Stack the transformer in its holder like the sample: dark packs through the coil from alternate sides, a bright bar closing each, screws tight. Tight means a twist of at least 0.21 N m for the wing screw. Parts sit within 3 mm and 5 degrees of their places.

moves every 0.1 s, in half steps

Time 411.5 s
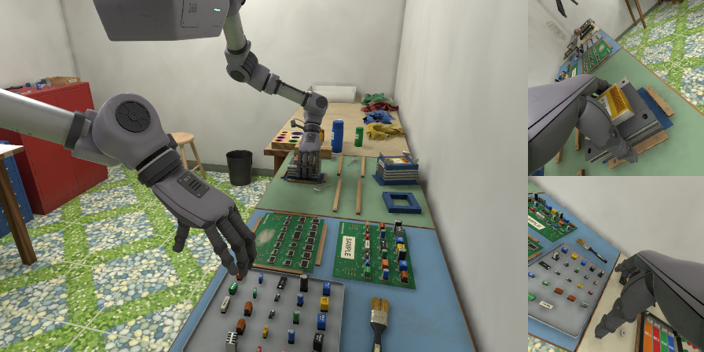C523 R478578361500600500596500472096t515488623i526605624m505606625r484606622l460602603e382496349 L536625555500600500528500596096t515514622i527388621m505399625r484399622l460395601e480532569

Lt500499500i500501501m500498500r500498500
Lt500501500i500501501m500495500r499494500
Lt500499501i500504502l501503502
Li499508503l501504502
Lt500494502i499510504l501504502
Lt500492503i499511504
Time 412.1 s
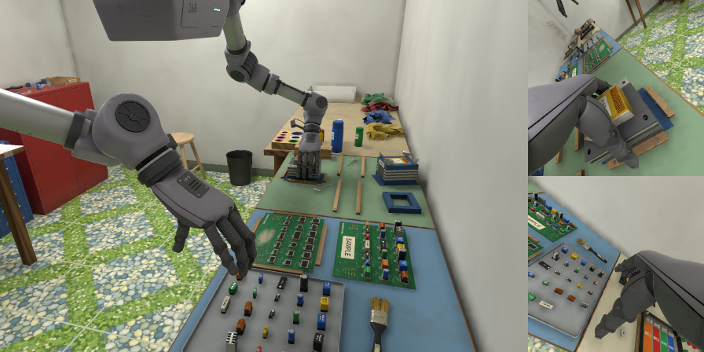C523 R478578361500600500596500472096t515488623i526605624m505606625r484606622l460602603e382496349 L536625554500600500527501596096t515518621i526390622m505394625r484393622l460397602e480532569

Lt500491503i499510504l500501501
Lt500490503i499511504
Lt500488504i499512504l500502501
L499502503t500488504i499514505l501504502
L499494504t500487504i499514505l501504502
L499488503t501484505i499514504
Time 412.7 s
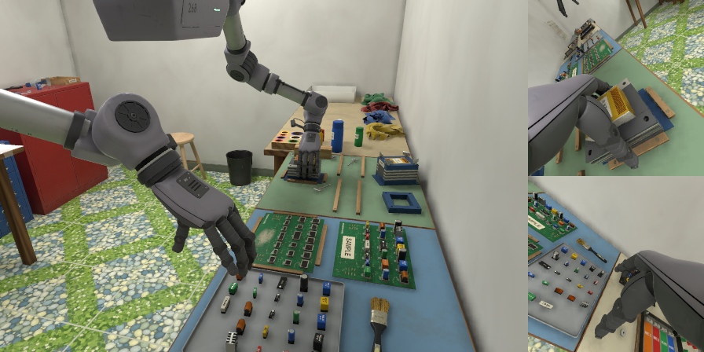C523 R478578361500600500596500472096t515488623i526605624m505606625r484606622l460602603e382496349 L536624554499600500527500596096t515518621i526391623m505394625r484393622l460399603e480531570

L499484503t501483505i498515504
L499484503t501484505i499513504
L501486502t501485504l500502501
L500492500i499510502
L500498500i499512503l500500501
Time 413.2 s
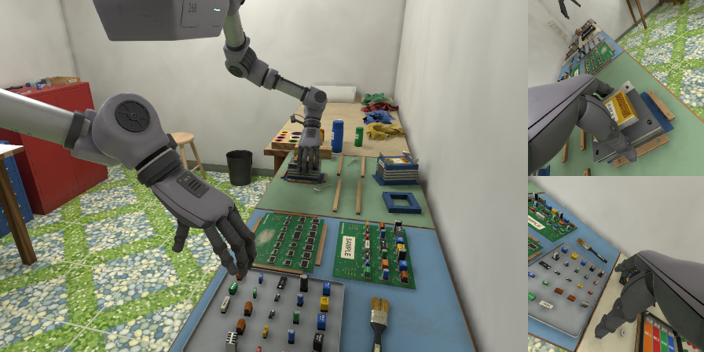C523 R478578361500600500596500472096t515488623i526605624m505606625r484606622l460602603e382496349 L536620555499600500527500596096t515511623i526395625m505394625r484393622l461401605e479528573

Ll499498499
Ll499497499
Li499509502
Lt500490503i499505501m500501500r500502500l501502501
Lt500497501i500501500m500505500r500505500l501502501
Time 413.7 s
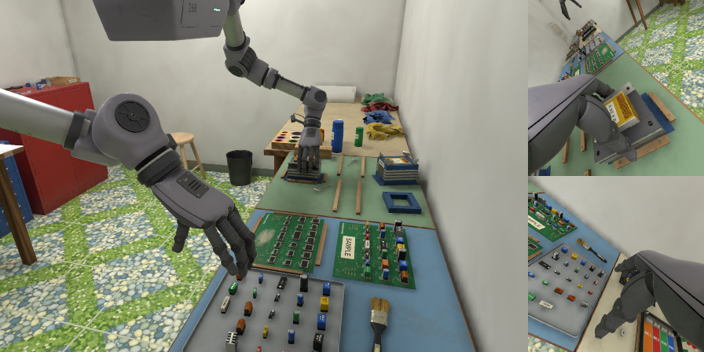C523 R478578361500600500596500472096t515488623i526605624m505606625r484606622l460602603e382496349 L536620554499600500527501596096t515511623i526397625m505394625r484394622l461399604e479528573

Lt500499500i500499500r500505500
Lt500499500m500505500r500505500
Lt500500501m500505500r500505500
Lt500501500m500505500r500505500
Li500501500m500505500r500501500
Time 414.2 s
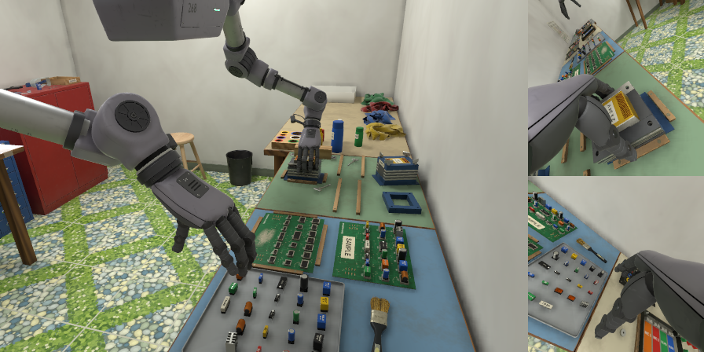C523 R478578361500600500596500472096t515488623i526605624m505606625r484606622l460602603e382496349 L536620554499600500527500596096t515512623i526395624m505401625r485401621l461401605e479528573

Lt500486503i500504501m500501500r500502500l501503501
Lt500473504i499510503m500504500r500503501l501504502
Lt501461503i499516504m500507500r500505501
Lt501461501i499519504m500510500r500506501
Li499518504m500511500l499499499
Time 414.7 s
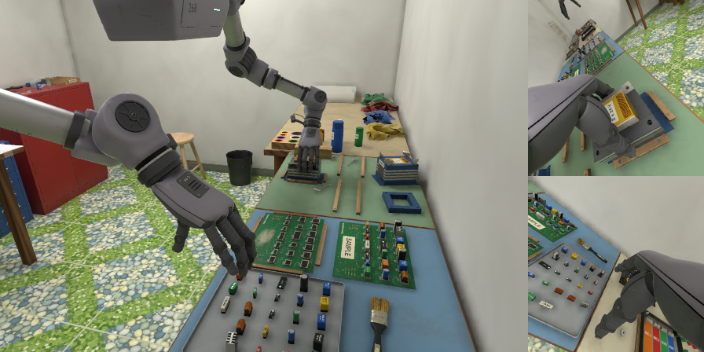C523 R478578361500600500596500472096t515488623i526605624m505606625r484606622l460602603e382496349 L536620555499600500527500596093t515507624i526397625m505402625r485401622l461403606e479528573

Ll499500500
Lt501464501i499516503l499499500
Li499518504l499498499
Li499517503m500512500l500501500
Li499516503l500502501
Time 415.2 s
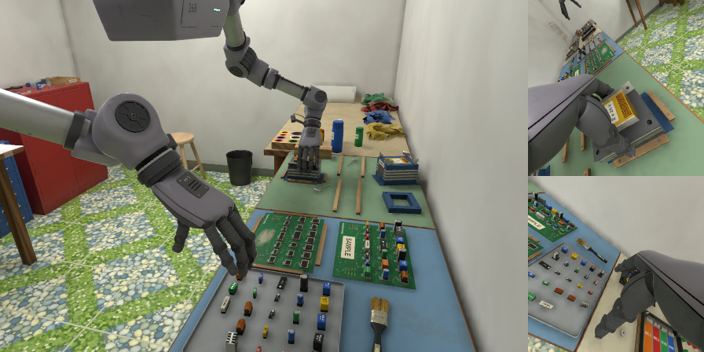C523 R478578361500600500596500472096t515488623i526605624m505606625r484606622l460602603e382496349 L536620555499600500527501596092t515507624i526397625m505402625r485402622l461402605e479528573

Li499518504l500503501
Li499518504m500511500l500502501
Li499513503l500502501
Li500513503l500499500
Li500513503
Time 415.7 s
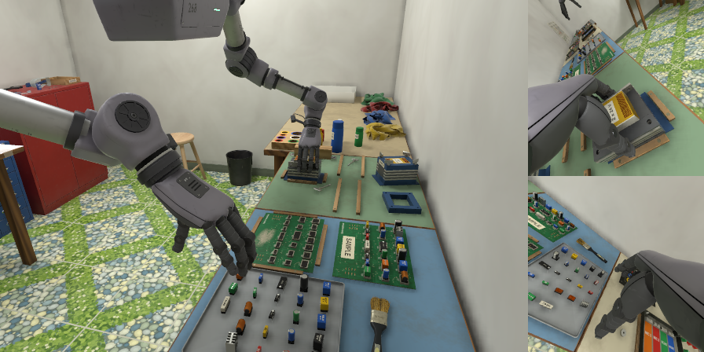C523 R478578361500600500596500472096t515488623i526605624m505606625r484606622l460602603e382496349 L536620555499600500527501596090t515507624i525400626m505402626r485402622l462406607e479528573

Li500513503
Li500513503m500512500r500507501
Li500513503
Li500513503r500507501
Li500513503r500507501
Li500513503r500507501
Lt502465501i500513503r500507501
Li500513503r500507501
Li500513503r500507501
Li500513503r500507501
Li500513503r500507501
Li500513503r500507501
Li500513503r500507501
Li500513503r500507501
Li500513503r500507501
Li500513503r500507501
Li500513503r500507501
Li500513502r500507501
Li500513502r500507501
Li500513503r500507501
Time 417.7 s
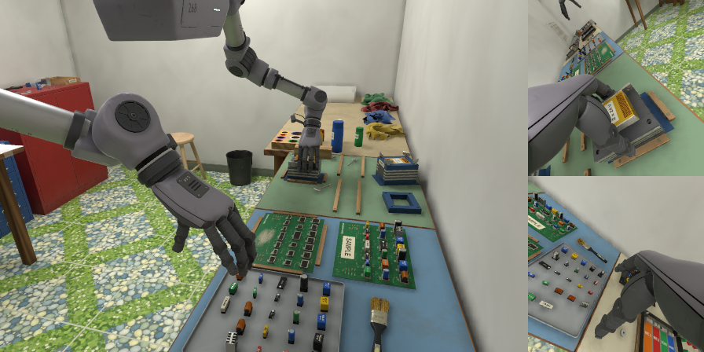C523 R478578361500600500596500472096t515488623i526605624m505606625r484606622l460602603e382496349 L536620555499600500527501596091t515506624i525399626m505402626r485402622l462406607e479528573

Li500513503r500506501
Li500512503r500506501
Li500512502r500506501
Li500512502r500506501
Li500513503r500506501
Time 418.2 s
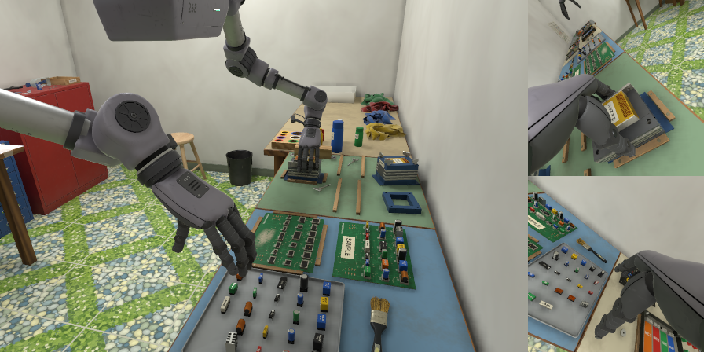C523 R478578361500600500596500472096t515488623i526605624m505606625r484606622l460602603e382496349 L536620555499600500527501596091t515506624i525399626m505402626r485401622l462406607e479528573

Li500513503r500506501
Li500512503r500506501
Li500512502r500506501
Li500512502r500506501
Lt502466501i500512503r500506501
Li500512503r500506501
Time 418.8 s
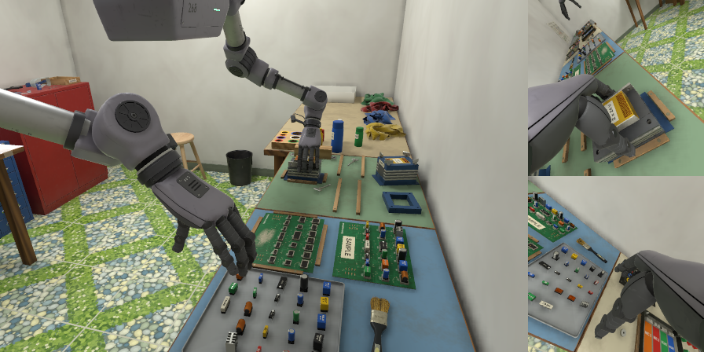C523 R478578361500600500596500472096t515488623i526605624m505606625r484606622l460602603e382496349 L536620555499600500527501596091t515506624i525399626m505402626r485401622l462406607e479528573

Li500512503r500506501
Li500512502r500506501
Li500512502r500506501
Lt501481502i500506501m500507500r500503500
Lt500499500i500500501m500501500r500501500l500499500
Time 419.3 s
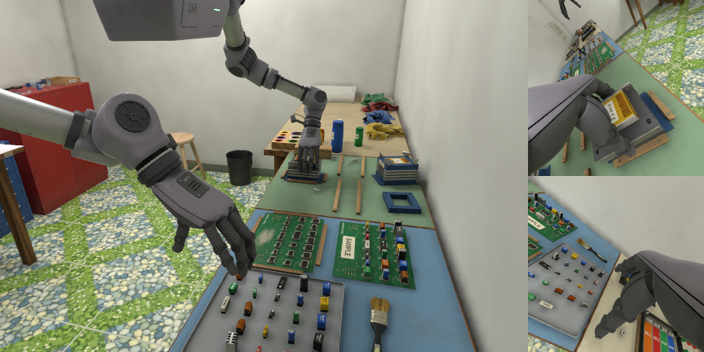C523 R478578361500600500596500472096t515488623i526605624m505606625r484606622l460602603e382496349 L536620555499600500527500596091t515506624i525400626m505401625r485401622l462406607e479528573

Lt500501500i500499500m500499500r500499500
Lt500501500
Lt500500501i500499500m500499500r500499500l500499500
Lt500500501r500499500l500498499
Lt500503499m500496500r500496500l499496498
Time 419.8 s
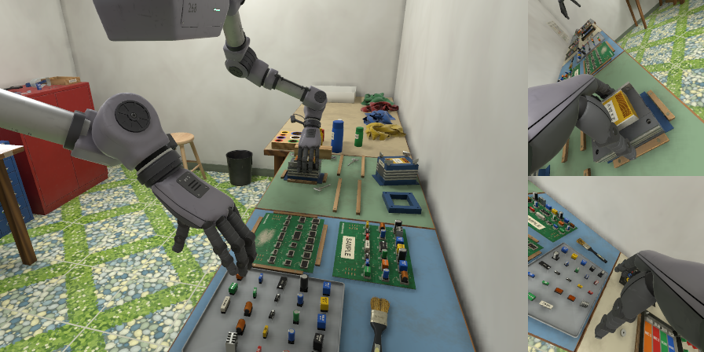C523 R478578361500600500596500472096t515488623i526605624m505606625r484606622l460602603e382496349 L536620555499600500527500596096t515510624i526397625m505399625r484399622l462406607e479528573

Ll499496498
Lt500503499
Lt500501500
hold
Li500501500
hold
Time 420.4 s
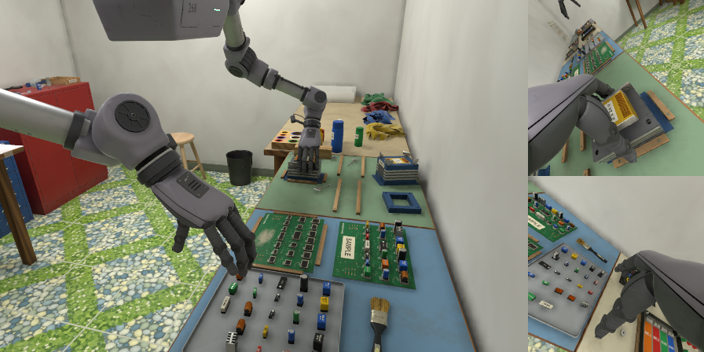C523 R478578361500600500596500472096t515488623i526605624m505606625r484606622l460602603e382496349 L536620555499600500527500596096t514512623i526397625m505396625r484396622l461404606e479528573

hold
L500498500
L500492500
L501490502t500501500i500498500m500498500r500499500l499497499
Ll499495497
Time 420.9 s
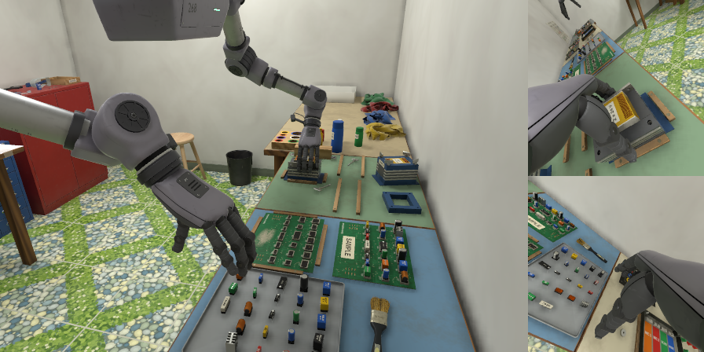C523 R478578361500600500596500472096t515488623i526605624m505606625r484606622l460602603e382496349 L536619555499600500527500596096t514512623i526398625m505396625r484396622l461403606e479527574

Lt501500500i500497499r500498500l499495497
hold
hold
Lt500495502i499505501m500503500r500503500l500502501
Lt500493501i499509501m500505500r500505500l501503502
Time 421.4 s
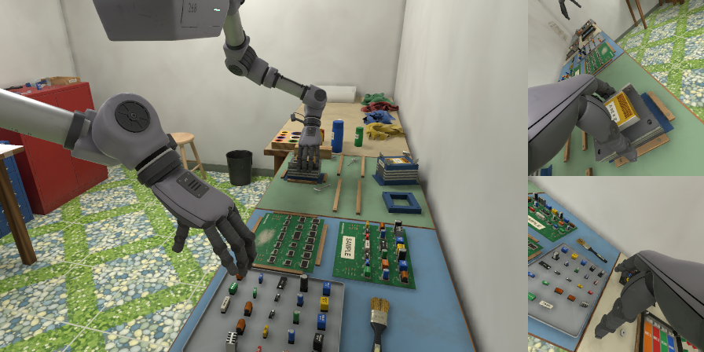C523 R478578361500600500596500472096t515488623i526605624m505606625r484606622l460602603e382496349 L536619555499600500527500596096t515510624i526398625m505395625r484396622l460399603e479527574

hold
Lt500499500i500501500m500505500r500504500
L500500500m500505500r500504500
Lt500500501m500505500r500504500l500502501
Lt500493502i500505501m500499500r500505500l501504502
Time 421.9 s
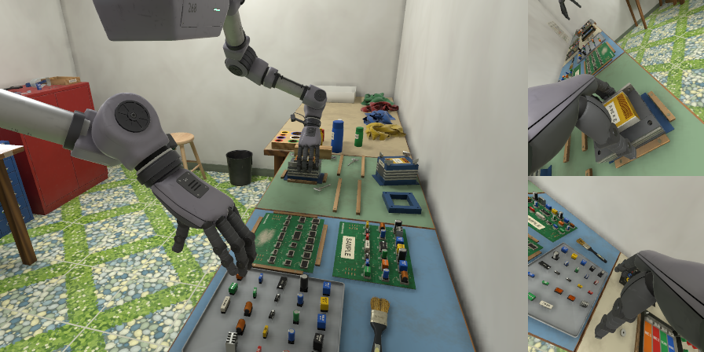C523 R478578361500600500596500472096t515488623i526605624m505606625r484606622l460602603e382496349 L536619555499600500527500596093t515509624i525400625m505401625r485401622l461402605e479527574

Lt500481502i499510501m500502500r500501500l501506503
Lt501469502i499515502m500505500r500502500
Lt501461500i499520502m500510500r500504501
Lr500506501
Lt502464500i498521502
Lm500511501
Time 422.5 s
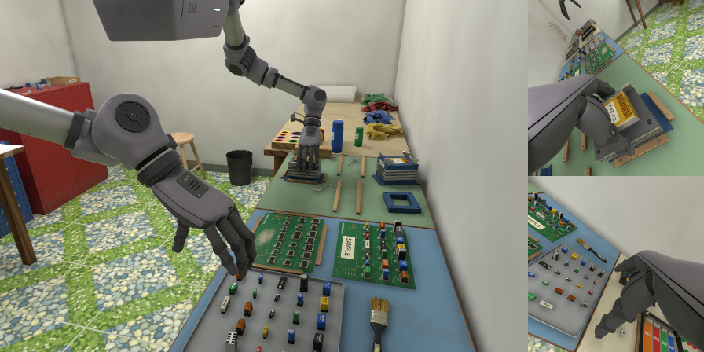C523 R478578361500600500596500472096t515488623i526605624m505606625r484606622l460602603e382496349 L536619555499600500527500596089t514505625i525401625m505400625r484400622l462407608e479527574

hold
Lm500511500
hold
Lr500506501
Lt503464500m500510500
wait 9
Lr500506501
Lr500506501
Lr500506501
hold
Lt503465500
Lr500506501
Lr500506501
Lr500505501
Lt502465500r500505501
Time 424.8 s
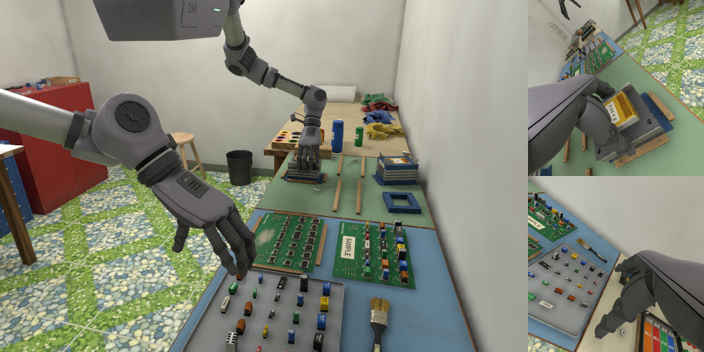C523 R478578361500600500596500472096t515488623i526605624m505606625r484606622l460602603e382496349 L536619555499600500527500596089t515505625i525401625m505401625r485400622l462407608e479527574

Lr500505501
Lr500505501
Lr500505501
Lr500505501
Lr500505501
Lr500505501
Lr500505501
Lr500505501
Lr500505501
Lr500504501
Lr500504501
Lr500504500
Lr500504500
Lr500504500
Lr500505501
Lr500506501
Lr500506501
Lr500505501
Lr500505501
Lr500505501
Lr500505501
Li499522501r500505501
Lr500505501
Lr500505501
Lt502465500i499521502r500504501
Li499521502r500504500
Li499521502r500504500
Li499521502r500504500
Li499521502r500505501
Li499521502r500506501
Li499522502r500506501
Li499521502r500505501
Li499521502r500505501
Li499521502r500505501
Li499521502r500505501
Li499521502r500505501
Lt501466501i499521502r500505501
Li499521502r500505501
Li499521502r500505501
Li499521502r500504501
Li499521502r500504500
Li499521502r499504500
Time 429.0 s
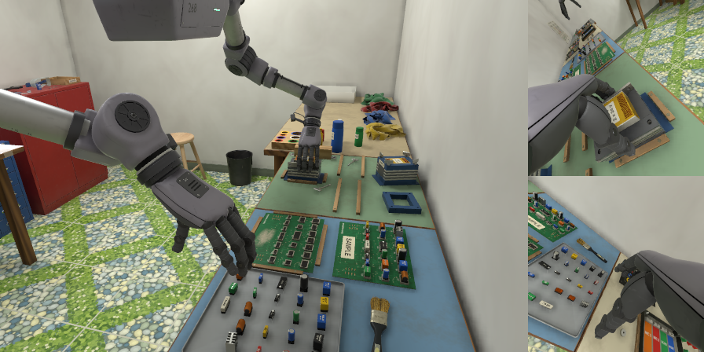C523 R478578361500600500596500472096t515488623i526605624m505606625r484606622l460602603e382496349 L536619555499600500527500596089t515505625i525401625m505401625r485401622l462407608e479527574

Li499521502r499504500
Lt502466500i499521501r500505501
Li499521502r500506501
Li499521502r500506501
Li499521502r500505501
Li499521502r499505501
Li499521502r499505501
Li499521502r499505501
Li499521502m500510501r499505501
Li499521502r499505501
Lt503466501i499521502r499505501
Li499521501r499504501
Li499521501r499504501
Li499521501r499504500
Li499521502r499504500
Li499520502r499504500
Li499520502r499505501
Li499521502r499505501
Li499521502r499505501
Li499521502r499505501
Li499521501r499504501
Li499521501r499504501
Li499521501r499504501
Li499521502r499504500
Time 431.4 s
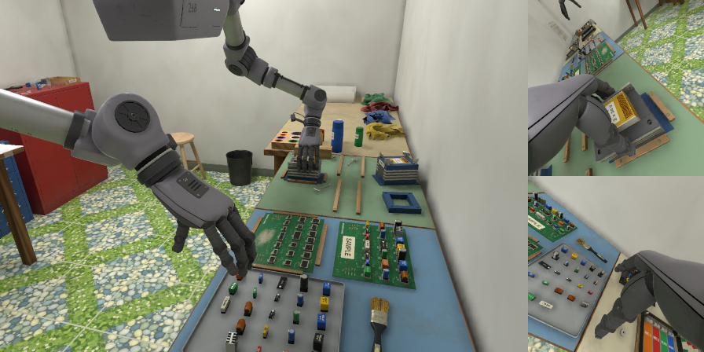C523 R478578361500600500596500472096t515488623i526605624m505606625r484606622l460602603e382496349 L536619555499600500527500596089t515506624i525402625m505401626r485401623l462407608e479527574

Li499521502r499504500
Li499521502r499504500
Li499521502r499505501
Li499521502r499505501
Li499521502r499505501
Li499521502r499505501
Li499521501r499505501
Li499521501r499504501
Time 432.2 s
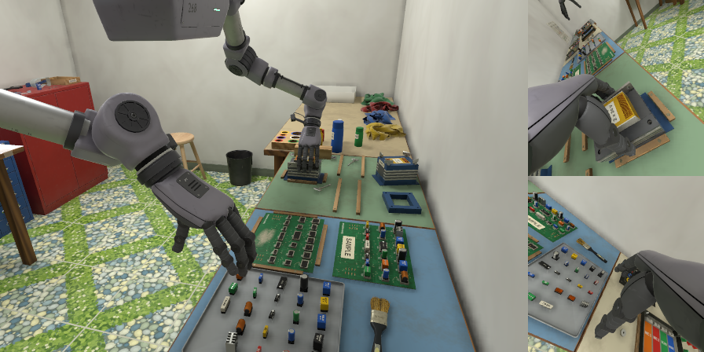C523 R478578361500600500596500472096t515488623i526605624m505606625r484606622l460602603e382496349 L536619555499600500527500596089t515506624i525402625m505401626r485401622l462407608e479527574

Li499521501r499504501
Li499521502r499504500
Li499521502r499504500
Li499521502r499504500
Li499521502r499505501
Lt502466501i499521502r499505501
Li499521502r499505501
Li499521502r499505501
Li499521502r499505501
Li499521502r499505501
Li499521501r499504501
Li499521501r499504501
Li499521501r499504501
Li499521502r499504500
Li499521502r499504500
Li499521502r499504500
Li499521502r499505501
Li499521502r499505501
Li499521502r499505501
Lt501483502i500511501m500505500r499502500
Lt500499500i500500499m500500501r500500499
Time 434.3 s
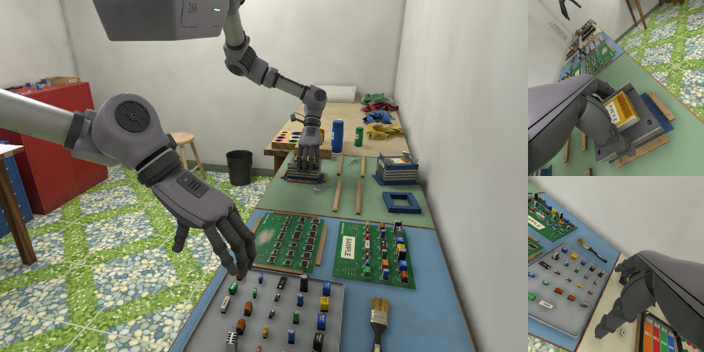C523 R478578361500600500596500472096t515488623i526605624m505606625r484606622l460602603e382496349 L536619555499600500527500596090t515506624i525402625m505401626r485401622l462407608e479527574

Lt500501500i500499500m500499500r500499500l500499500
Lm500499500
Lt500500501i500500501m500499500r500499501l500499499
Lt500500501i500499500m500499500r500499500l500498499
Lt500503499i500498500m500496500r500495500l499494498
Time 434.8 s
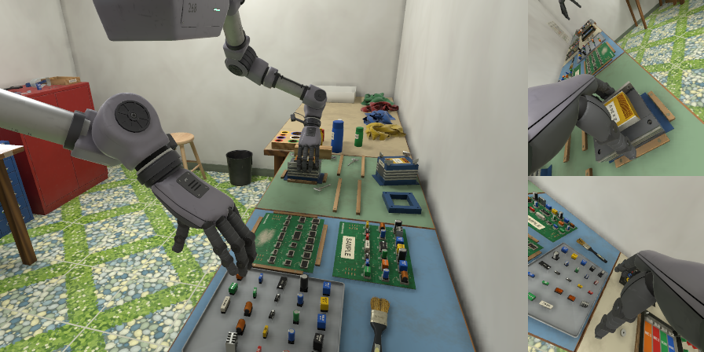C523 R478578361500600500596500472096t515488623i526605624m505606625r484606622l460602603e382496349 L536619555499600500527500596095t515509624i525399625m505399626r484399622l463408608e479527574

Lt500504499i500497500m500495500l498491496
Li500496499m500496499l498491496
Lr500498500
hold
hold
L499494498
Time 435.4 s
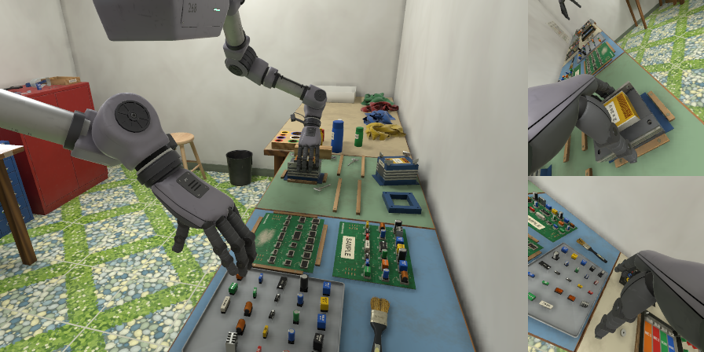C523 R478578361500600500596500472096t515488623i526605624m505606625r484606622l460602603e382496349 L536619555499600500527500596096t515513623i526394624m505394625r484393622l461399604e479527574

L499486498
L499476498
L497470497
L493464498
L485460501
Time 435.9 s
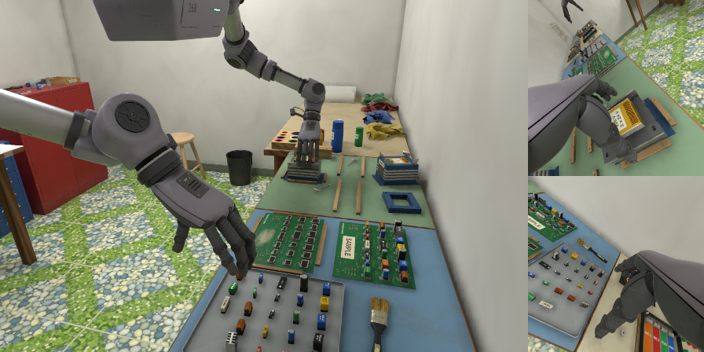C523 R478578361500600500596500472096t515488623i526605624m505606625r484606622l460602603e382496349 L535612554499600500527500596096t515513623i526394624m505394625r484393622l461399604e478520580

L482464502
L485472501
L491484499
hold
hold
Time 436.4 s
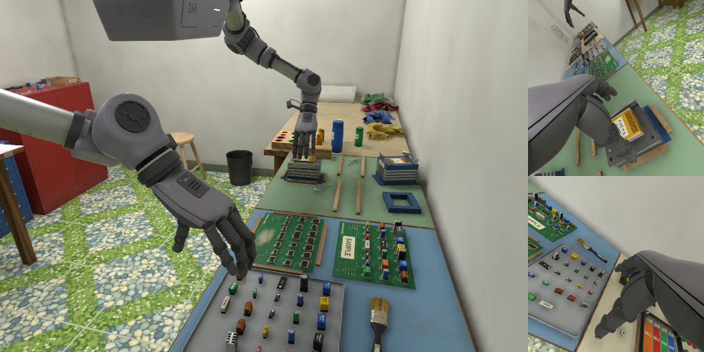C523 R478578361500600500596500472096t515488623i526605624m505606625r484606622l460602603e382496349 L532606554499600500527500596096t515513623i526394624m505394625r484393622l461399604e478509587

L500500500
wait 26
Lm500508500r500503500
Lm500530494r502523500l502508504
Li500501500m500553474r504553484l508537503
Lm500551454r505561454l512560482
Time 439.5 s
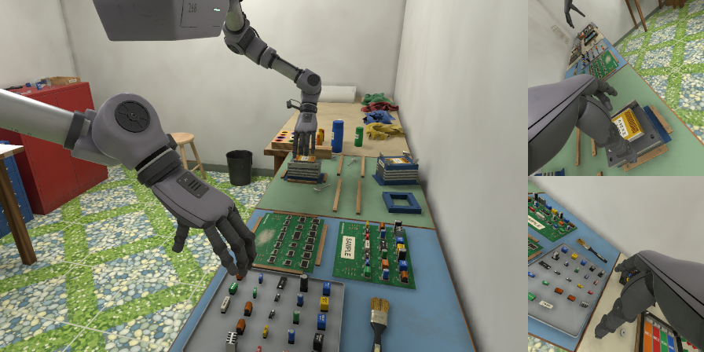C523 R478578361500600500596500472096t515488623i526605624m505606625r484606622l460602603e382496349 L532606554499600500527500596081t515513623i526395624m505438610r487434615l466424610e479509587

Lm500530457r502540447l510552454
Lt500499500r500513462
Lr500501485
Lm500501498r500500495l500500493
Ll500499496
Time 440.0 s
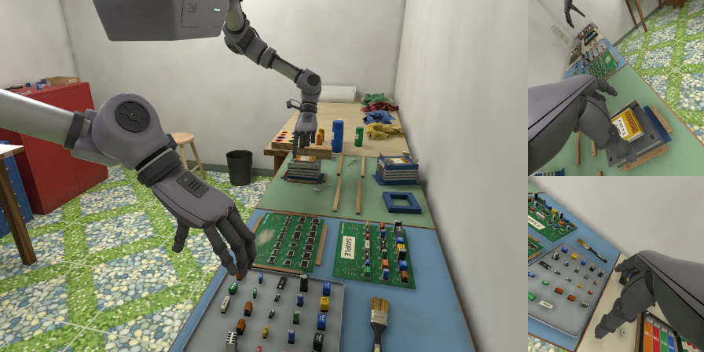C523 R478578361500600500596500472096t515488623i526605624m505606625r484606622l460602603e382496349 L532606554499600500527500596071t515512623i526395624m505456575r489460567l473464562e478509587

L497498499500498500500t500492502i499507502
L494494496500494500500t500489502i499511502l500499498
L489494493498488501500t500487501i499513501
L484498491496482501500t500488500i499512500
L478502487496476501500t500490500i499510500
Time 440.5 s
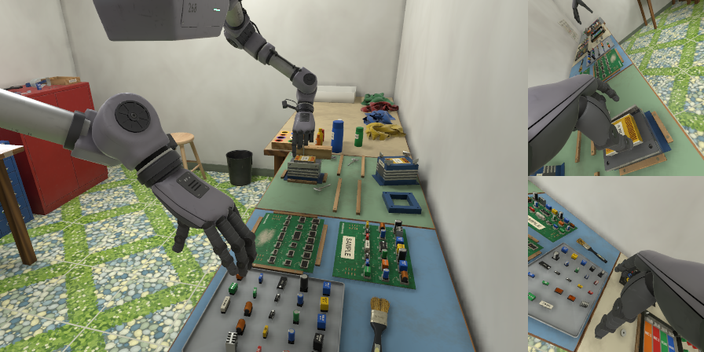C523 R478578361500600500596500472096t515488623i526605624m505606625r484606622l460602603e382496349 L529605553499600498516502599047t515496624i524411626m505457575r489460566l473463560e478505589

L475508484494470502500t500490500i499510500
L473510484494468502500t500490500i499510500
L478512487496474501500t500489500i499511500
L483514487496480501500t500490500i499511500
L488514490496488501500t500492500i499511500
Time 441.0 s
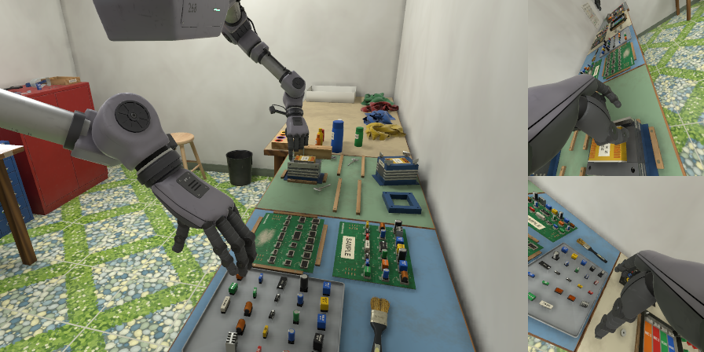C523 R478578361500600500596500472096t515488623i526605624m505606625r484606622l460602603e382496349 L523608549498600494492506600024t515481625i523428626m505457575r489460566l473463560e475501591

L492512495498492501500t500493500i499506500
Lt500491500i499506500
Lt500497499i499507498m500500499
Lt500500499i500502500
Lt500499500i500501500
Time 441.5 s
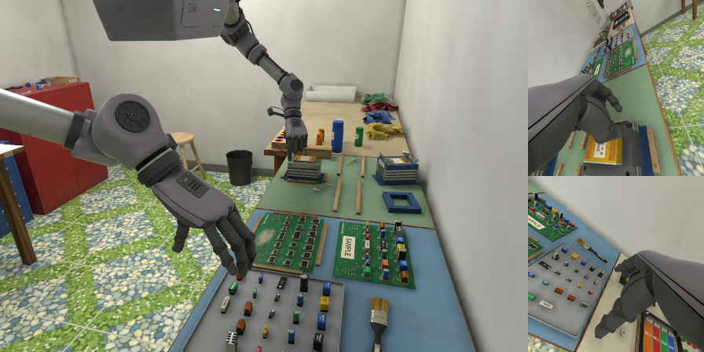C523 R478578361500600500596500472096t515488623i526605624m505606625r484606622l460602603e382496349 L522609548498600494490506599013t515475624i522436625m505457574r489460566l473463560e473502590

Lt500497500i500502500
Lt502484496i499515494m500500498r500500498l500500498
Lt500499500i500500501m500500501r500501500l500499500
Lt500501501i500498501m500500501r500500501
L500502500t500496499i500503499m500500499r500500499l500500499
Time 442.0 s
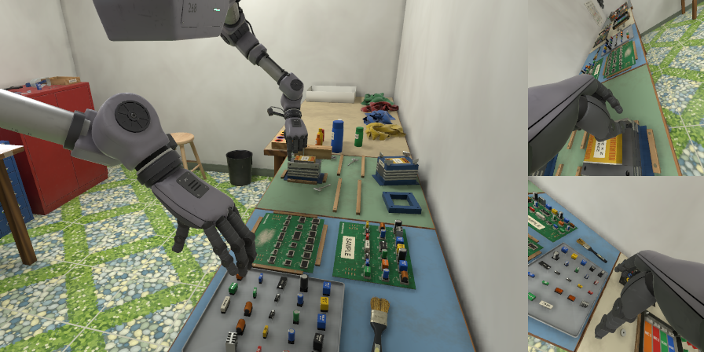C523 R478578361500600500596500472096t515488623i526605624m505606625r484606622l460602603e382496349 L522609548498600494490506599007t515470624i522439625m505457574r489460566l473462560e473502590

L500512500t499502501i500497500m500500501r500499500l500501500
L500520500499500498500m500500501
L499522498m500500501r500500501l500500501
L500520500
L500512500
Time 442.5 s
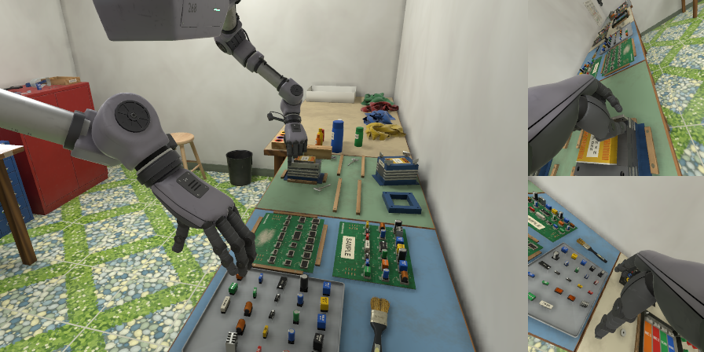C523 R478578361500600500596500472096t515488623i526605624m505606625r484606622l460602603e382496349 L522614548498600493490507599009t515471624i522437625m505457574r489460566l473463559e469509587

hold
hold
Lt500497500
Lt501494500i500504500
hold
Lt500495500
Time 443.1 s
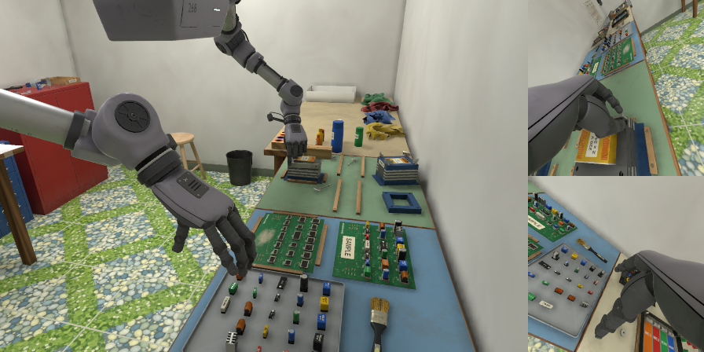C523 R478578361500600500596500472096t515488623i526605624m505606625r484606622l460602603e382496349 L522615548499600493490506599002t515466625i522440625m505457574r489460566l473463560e469510587

Lt500495500i500504500
Lt500495500i500504500
Lt500495500i500504500
Lt500495500i500504500
Lt500497499i500502499
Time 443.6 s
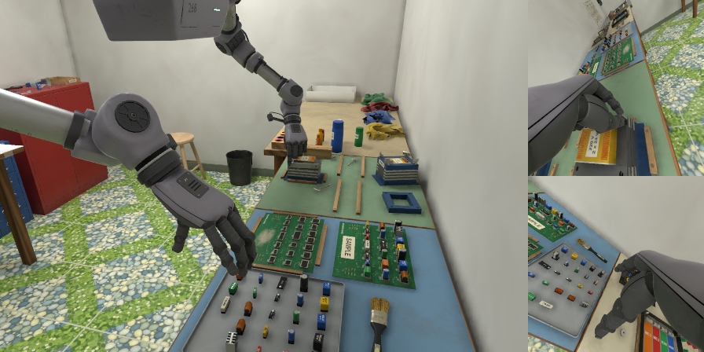C523 R478578361500600500596500472096t515488623i526605624m505606625r484606622l460602603e382496349 L522614548499600493490506599000t515460625i521444626m505457574r489460566l473463560e469510587

Lt501491496i499508496m500500498r500500498l500500498
Lt502486494i499514494m500500497r500500497
Lt502484493i499516493m500500497l500500497
Lm500500497r500500497
Lm500500497r500500497l500500498
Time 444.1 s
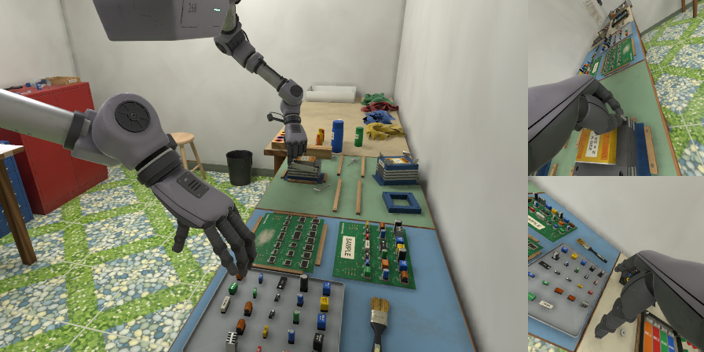C523 R478578361500600500596500472096t515488623i526605624m505606625r484606622l460602603e382496349 L522614548499600493490506599000t512457623i521445625m505456570r489460562l473463556e469510587

Lt505487495m500500497l500500498
Li499515493m500500497r500500497l500500498
hold
Lm500500497r500499497l500499498
L501502504500498500500
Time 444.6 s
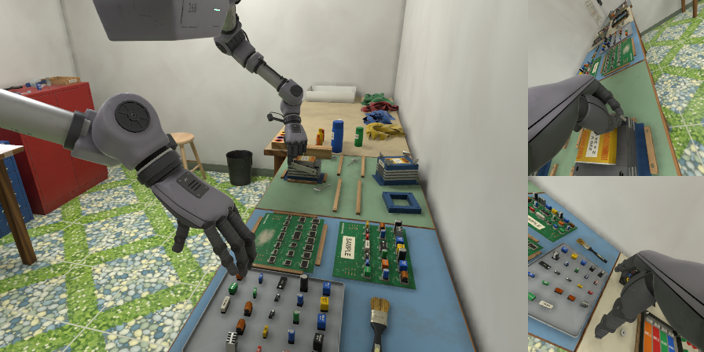C523 R478578361500600500596500472096t515488623i526605624m505606625r484606622l460602603e382496349 L522614548499600493490506599000t512457623i521446625m505456566r488459558l473462554e469510587

L501500508500496500500t507487495m500500497r500499498l500499498
L502500510500494500500
L502500512502494499500
L502500506506496500500m500499499r500499499l500499499
L500500500510498498500
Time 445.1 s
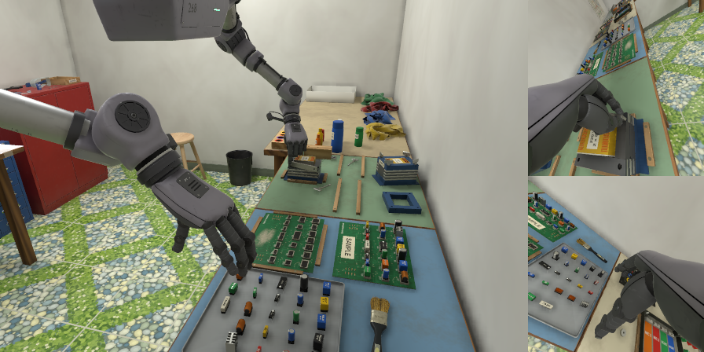C523 R478578361500600500596500472096t515488623i526605624m505606625r484606622l460602603e382496349 L523615550499600496486503599000t513458623i521446625m505456563r488458556l472461552e469508588

L498502494518500498500
L497500492526502497500
L498500490528500494500
L500500489528500494500
L498502490528502494500t507486494i499515493r500499500l500499499
